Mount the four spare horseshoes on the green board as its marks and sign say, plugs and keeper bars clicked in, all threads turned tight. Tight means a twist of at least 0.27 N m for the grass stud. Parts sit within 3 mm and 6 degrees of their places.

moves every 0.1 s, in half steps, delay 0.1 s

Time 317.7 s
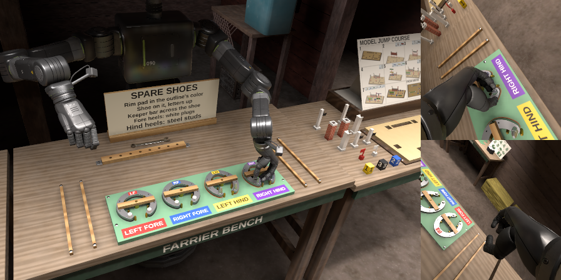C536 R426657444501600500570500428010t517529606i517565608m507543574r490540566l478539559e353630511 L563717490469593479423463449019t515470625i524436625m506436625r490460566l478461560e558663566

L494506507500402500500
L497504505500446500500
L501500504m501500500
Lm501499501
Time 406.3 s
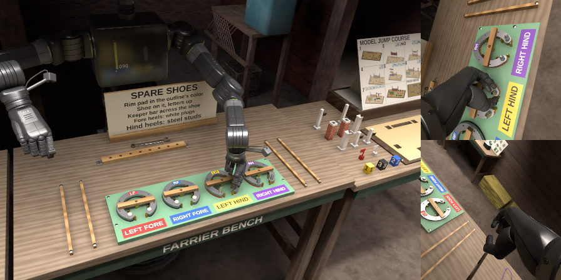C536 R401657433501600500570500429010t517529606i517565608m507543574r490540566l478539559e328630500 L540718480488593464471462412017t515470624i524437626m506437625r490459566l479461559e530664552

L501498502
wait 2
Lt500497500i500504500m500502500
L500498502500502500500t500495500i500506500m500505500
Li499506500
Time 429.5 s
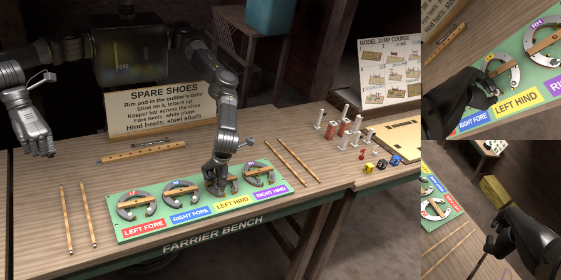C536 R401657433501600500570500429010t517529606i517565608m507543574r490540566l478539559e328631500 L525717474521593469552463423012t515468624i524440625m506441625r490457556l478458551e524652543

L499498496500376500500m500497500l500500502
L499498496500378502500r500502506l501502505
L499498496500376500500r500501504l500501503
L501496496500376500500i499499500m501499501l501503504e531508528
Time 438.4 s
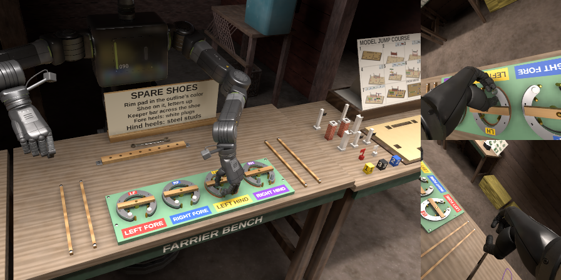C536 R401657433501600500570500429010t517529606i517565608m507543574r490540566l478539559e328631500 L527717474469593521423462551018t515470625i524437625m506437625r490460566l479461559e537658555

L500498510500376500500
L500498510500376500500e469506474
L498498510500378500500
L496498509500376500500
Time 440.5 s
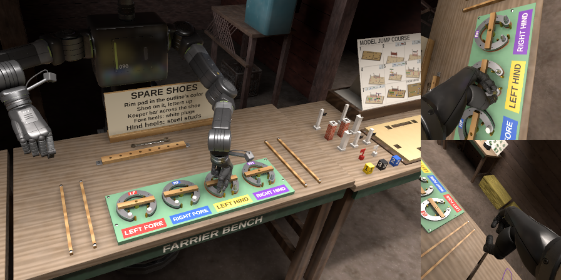C536 R401657433501600500570500429010t517529606i517565608m507543574r490540566l478539559e328631500 L526718474485593466461463416006t515464625i524442626m506443625r490460564l479461558e524662546

L507500497500610502500t501485495r500500497
L507500497500622500500r500500497l500500498
L505498495500622500500r500500497l500500498e534486522
L503498495500624500500
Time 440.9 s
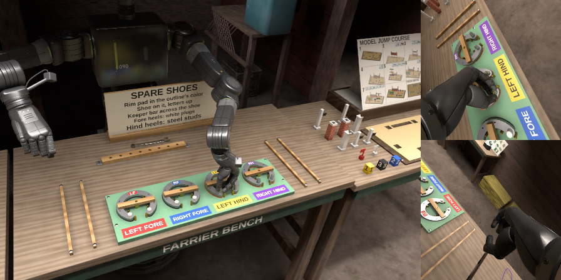C536 R401657433501600500570500429010t517529606i517565608m507543574r490540566l478539559e328631500 L527718474467593483418463458005t515463625i524442626m505445624r490460561l479460555e529661550

L501498494500624500500m501503499r500499497l500499498
L499498494500624500500
L497498495500622502500e519488515
L495500495500622502500t501487496m500502499r499499499l500499499
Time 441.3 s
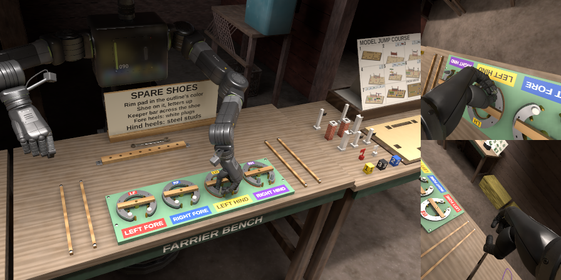C536 R401657433501600500570500429010t517529606i517565608m507543574r490540566l478539559e328631500 L527718474466593514414463534005t515463625i524442626m506445625r490459558l479460552e535659554

L495500497498622500500t501486495m500503498
L492498498498624500500t501485495i498509497l500499499
L492498500500622500500r500499499
L491498502500624500500
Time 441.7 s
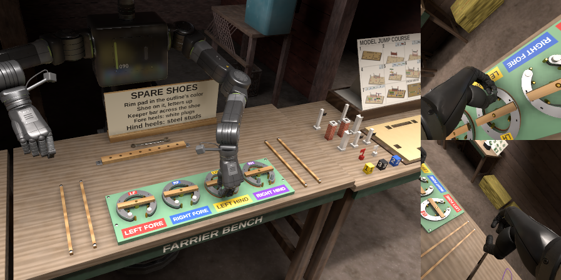C536 R401657433501600500570500429010t517529606i517565608m507543574r490540566l478539559e328630500 L527718473488593535468463587005t515463624i524442626m506445624r490458557l478458551e537657555

L491498504500622500500e486492482
L492500506500624502500e481492477
L494498507500624500500e473492473
L494500509500624500500e468494470
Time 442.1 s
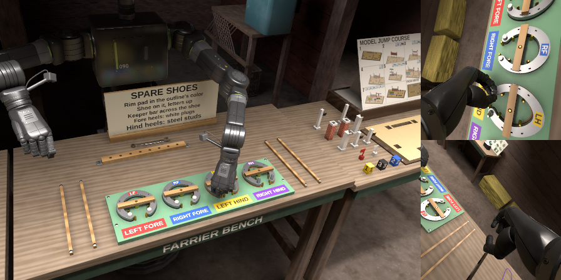C536 R401657433501600500570500429010t517529606i517565608m507543574r490540566l478539559e328631500 L526718473518593533544462581005t515463624i524442626m506445624r490458556l478458551e534656552

L495500511500624500500t500488496i498509497m500503499e466492469
L497500512500624500500t500491497i498508498m500502500r500499499e466490469
L501498513500622500500t501489496i498508497
L503500513500624500500
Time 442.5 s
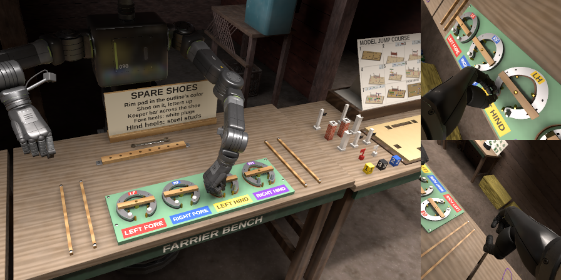C536 R401657433501600500570500428010t517529606i517565608m507543574r490540566l478539559e328631500 L525718473537593508590462521005t515463624i524442626m506445624r490457556l478458551e529655547

L506500512500622500500t501488496m500502499
L507500512500622498500t501486496i498509497m500503499
L510498511500622498500t501486495i498510497
L510498511500622500500t501487496i498509497e499488496
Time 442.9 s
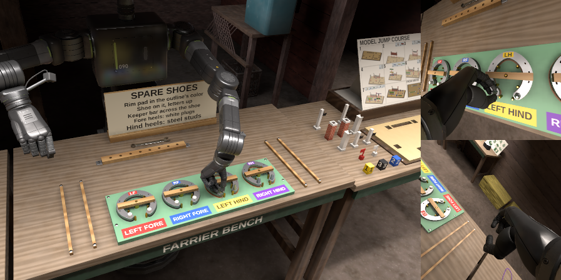C536 R401657433501600500570500428010t517529606i517565608m507543574r490540566l478539559e328631500 L525719473530593477575462446005t514463624i524442626m506445625r490457555l478458551e524653543

L508500508500596500500t501486495
L504500507500552500500t501487496
L503498505500516498500t502485495
hold
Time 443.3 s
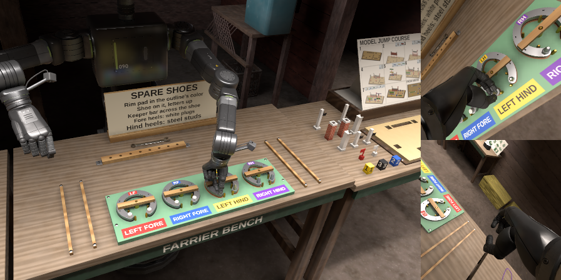C536 R401657433501600500570500429010t517529606i517565608m507543574r490540566l478539559e328630500 L525719474510593464527462411005t514464625i524442626m506445625r490457555l478458551e525652543

hold
L503498503500496500500t501492498i499504499m500501500
L503498503500494500500t500501500i500501500m500501500
L501492502500486500500i500499500m500499500
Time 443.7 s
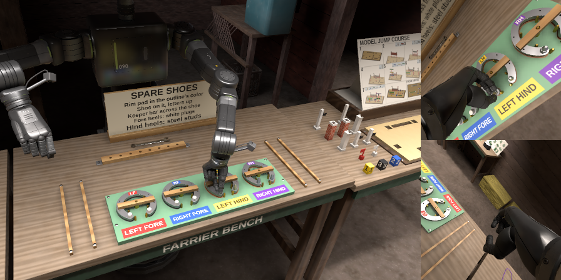C536 R401657433501600500570500429010t517529606i517565608m507543574r490540566l478539559e328631500 L525719474511593464526463411005t514464625i524442626m506445625r490457555l478458551e524652543

L501488502498472500500t500501500i500498500m500498500
L498490500498436500500t500501500i500497500m500497500
L496494499498402500500t500503500i500497500m500497500
L495498497500382500500t501505500i500496500m500494500r500502504l500501503
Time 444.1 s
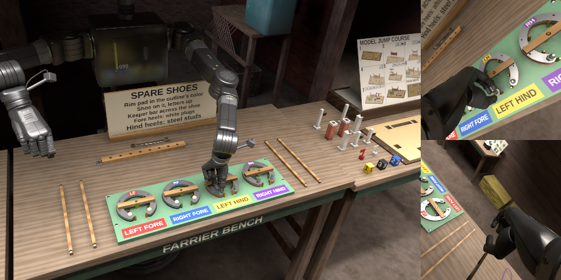C536 R401657433501600500570500429010t517529606i517565608m507543574r490540566l478539559e328631500 L526717474518593467544462419009t514466625i524440626m506443625r490457555l478458551e524652543

L495498495500376502500r500501503e507504506
L497498493498376501500t501502499r500502506l501502506
L499496494498376500500l500501503
L501498496500376500500t500499500l500500503
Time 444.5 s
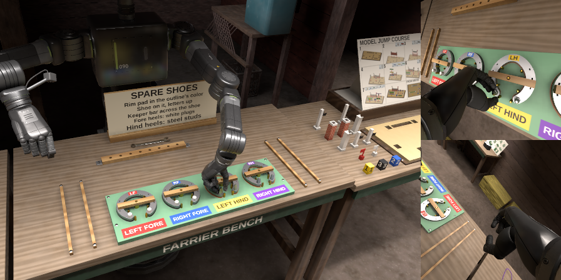C536 R401657433501600500570500429010t517529606i517565608m507543574r490540566l478539559e328630500 L526717473537593491590462478018t515470625i524436626m506437625r490459560l478460554e526653544

L503498497500376500500r500500502l500500502
L505498495498376500500r500500502e534504531
L505498495498376501500r500500502
L507496497498376501500r500500502l501500501
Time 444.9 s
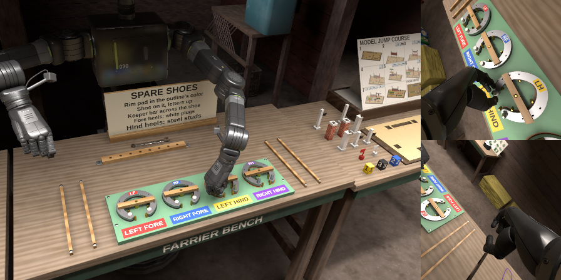C536 R401657433501600500570500429010t517529606i517565608m507543574r490540566l478539559e328630500 L526717473531592522575462554018t515470625i524436626m506437625r490459563l478460558e532655549

L508498502500376502500r500500502
L508498502500376500500
L509500504500376500500l500501501
L507498504500376500500e506498508
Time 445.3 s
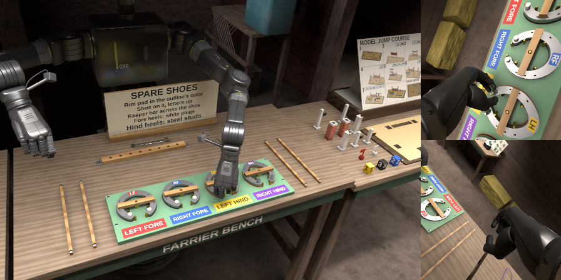C536 R401657433501600500570500429010t517529606i517565608m507543574r490540566l478539559e328631500 L526717473504593537509462592018t515469625i524436626m506437625r490460566l479460559e537656555

L509498506500376500500e501498502
L507496506500376500500e493502494
L506500510500374502500e488508491
L504498509500376500500e481508485
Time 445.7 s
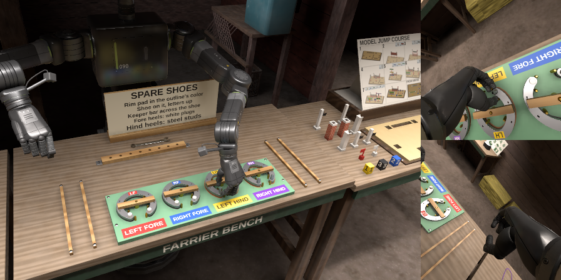C536 R401657433501600500570500428010t517529606i517565608m507543574r490540566l478539559e328631500 L527717473474593527436462567018t515469625i524436626m506437625r490460566l479461560e537657555

L502498511500376500500e477508482
L500498510500376500500
L500498510500374500500
L496498509500376500500
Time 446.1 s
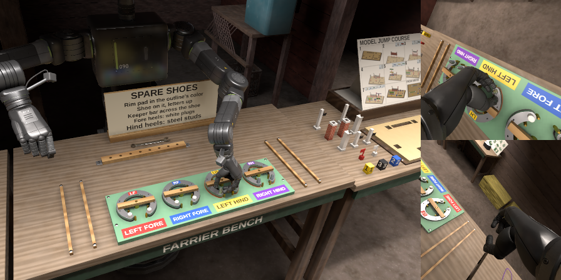C536 R401657433501600500570500428010t517529606i517565608m507543574r490540566l478539559e328631500 L527717474462593498407462496018t515469625i524436626m506437625r490460566l479461560e534659553

L496500509500376500500
L494504509500376500500e461506472
L494508509500384500500e467502476
L497506505500424500500e477500484
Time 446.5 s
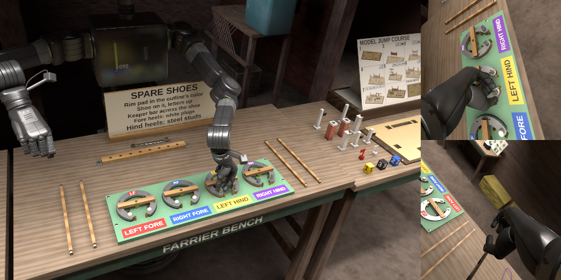C536 R401657433501600500570500429010t517529606i517565608m507543574r490540566l478539559e328631500 L526718474477593470443462427018t515469625i524436626m506437625r490460566l479461560e526661548

hold
Lm500499501
hold
hold
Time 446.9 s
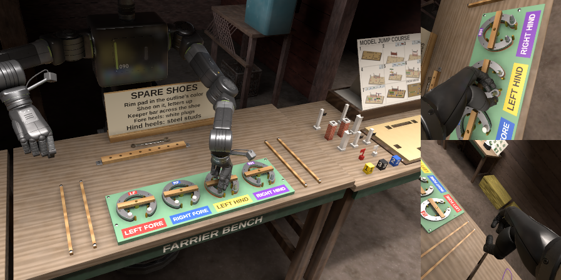C536 R401657433501600500570500429010t517529606i517565608m507543574r490540566l478539559e328630500 L527718474488593465471463412017t515469625i524436626m506438625r490460566l479461560e524661546

Lt500494500i500506500m500504501
L498500501
Lt500494500i500507500m500505500
L500500502500504500500t500499499i500507499m500506499
L501500502500508500500i500504499m500506499
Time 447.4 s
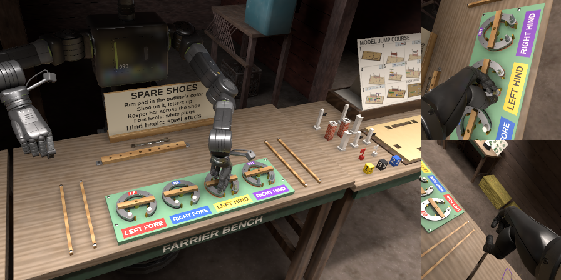C536 R401657433501600500570500428010t517529606i517565608m507543574r490540566l478539559e328631500 L526719474488593465470463412008t515466625i524442626m506442626r490460566l479461560e524661546

L501498502500512500500t500494498i499503499m500501499
L502498500498518500500t501487497i499504499m500502499r500500498l500499498
L504498501498532500500t501484496i498505498m499502498r500500497l501500497
L506498501500566502500t501487496m499504498l501499497
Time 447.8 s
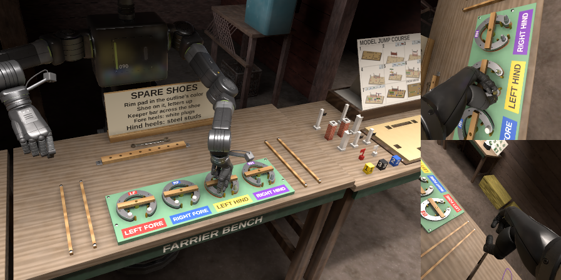C536 R401657433501600500570500428010t517529606i517565608m507543574r490540566l478539559e328631500 L526719474485593466461463416007t515465625i524443626m507443626r490460565l478461559e524661546

L508498500500598500500i498507498r500500497l501499497
L509498498500618500500t501488496i499508497r500500497
L507498496498622500500i499507498r500500497l500500498e536488523
L506500493500624500500t501487496i498508497r500500497l500500498
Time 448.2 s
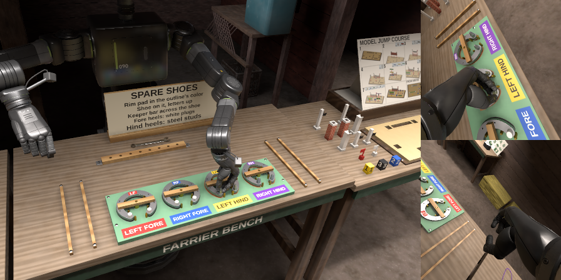C536 R401657433501600500570500429010t517529606i517565608m507543574r490540566l478539559e328631500 L527719474467593483417463458005t515464625i524444626m506445625r490460561l479460555e529661550

L503498495500624500500t501488496i498506497l500500498
L501498494500622500500r500499497l500499498
L499498496500622500500t501487496i498507498l500499498e521488515
L497498495500622500500t501485496i498508498
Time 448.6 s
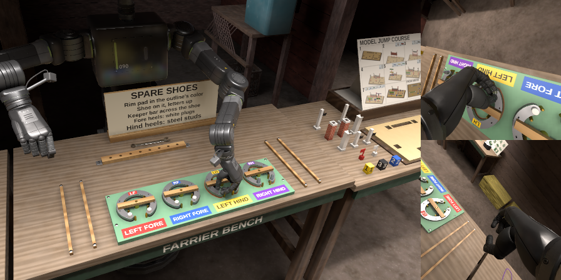C536 R401657433501600500570500429010t517529606i517565608m507543574r490540566l478539559e328631500 L527719473465593514414462534005t515464624i524443625m505445624r490459558l479459552e535659554

L495498497498622500500t501484495i498510497m500504498r499499499l500499499
L495500497498622501500t501485495
L494500499500622502500r499499499
L492500500500622500500r500499499e493492488
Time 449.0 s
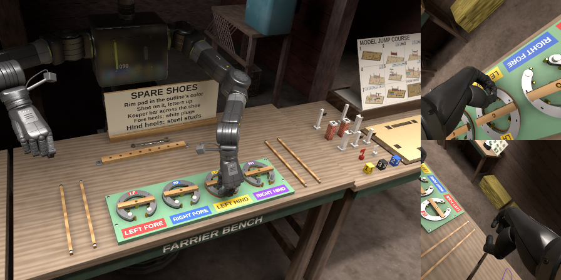C536 R401657433501600500570500429010t517529606i517565608m507543574r490540566l478539559e328630500 L527719473487593535468463587004t515463625i524444626m505445624r490458556l478458551e537657556

L491498502500624500500
L491498504500624500500
L492500506500624500500
L494500509498624500500
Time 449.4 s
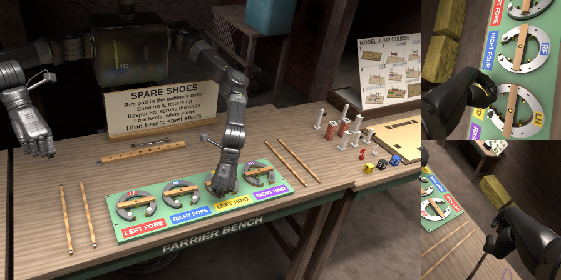C536 R401657433501600500570500429010t517529606i517565608m507543574r490540566l478539559e328630500 L526719473518593533545462581004t515463625i524444626m505445624r490457556l478458551e535656553

L496498509500622500500t501489496i498507497m501501500r500499500
L497498512500624500500t501488496i498508497m501502500
L497500512500624500500t501489496
L499500512500624500500m500501499
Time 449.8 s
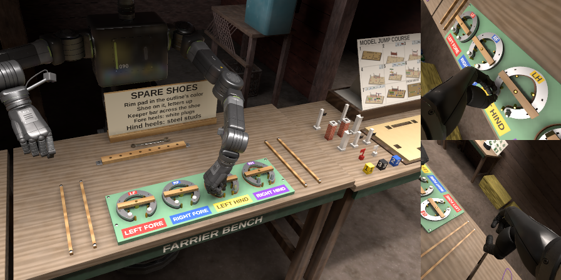C536 R401657433501600500570500428010t517529606i517565608m507543574r490540566l478539559e328630500 L526719473537593508590462520005t515464625i524443626m506445625r490457556l478458551e529655547

L503500513500622500500t500488496e473482473
L506498512500622500500m500501500
L507498512500624498500
L508500510500624498500t501487496i498509497m500503500
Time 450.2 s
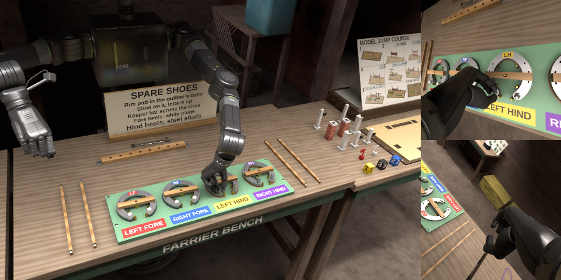C536 R401657433501600500570500429010t517529606i517565608m507543574r490540566l478539559e328631500 L526719473530593477575462446005t515464624i524443626m506444625r490457556l478458551e524653543

L508500508500616500500t501489497i498508497m500501500
L507500506502574500500t501488496m500501499
L505498503500532500500t501486496i497509497m500502499
L503498503500506498500t501488496i498508497m501501499
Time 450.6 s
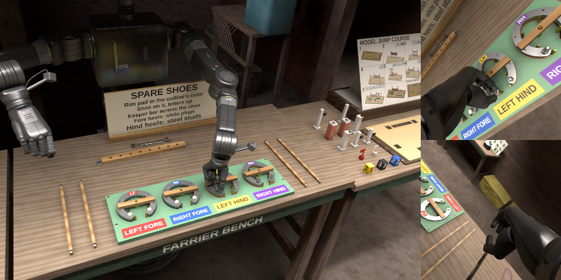C536 R401657433501600500570500429010t517529606i517565608m507543574r490540566l478539559e328631500 L526719474510593464527463411004t514464625i524444626m506445625r490457556l478458551e524652543

Lt501487495m501502499
Lt501485495i498510496m500503499
Lt501492498i498505499m500502500
L503498505500496500500t500500501i499500500m499500500
L501496504500490500500t500501500i500499500m500499500
